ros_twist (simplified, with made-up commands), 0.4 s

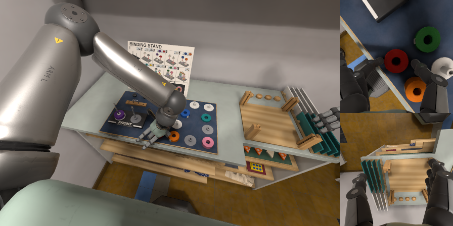R 472 -505 240, 0 0 -100, 0 100 0, 126, tips 0 -75 145, 23 74 147, 0 74 147, -23 74 147. L 451 141 30, 22 27 -94, 78 -63 0, 59, tips 0 42 145, 23 -103 129, 0 -35 146, -23 -100 132. Base. Head 12 50. Camera 130 13 595, 63 13 -77, 20 -98 0

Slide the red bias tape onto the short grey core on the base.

right_twist: {linear: {x: 0.000, y: 0.000, z: 0.000}, angular: {x: 0.00, y: 0.00, z: 0.00}}
right_gripper: {position: 0.126}
right_thumb: {thumb_x: 0.000, thumb_y: 0.000, thumb_z: 0.000}
right_index: {index_x: 0.000, index_y: 0.000, index_z: 0.000}
right_middle: {middle_x: 0.000, middle_y: 0.000, middle_z: 0.000}
right_ring: {ring_x: 0.000, ring_y: 0.000, ring_z: 0.000}
left_twist: {linear: {x: 0.000, y: 0.000, z: -0.003}, angular: {x: 0.00, y: 0.00, z: 0.00}}
left_gripper: {position: 0.037}
left_thumb: {thumb_x: 0.000, thumb_y: -0.005, thumb_z: 0.000}
left_index: {index_x: 0.000, index_y: 0.000, index_z: 0.000}
left_middle: {middle_x: 0.000, middle_y: 0.005, middle_z: 0.000}
left_ring: {ring_x: 0.000, ring_y: 0.000, ring_z: 0.000}
cmd_vel: {linear: {x: 0.000, y: 0.000}, angular: {z: 0.000}}
head: {pan: 0.00, tilt: 0.00}
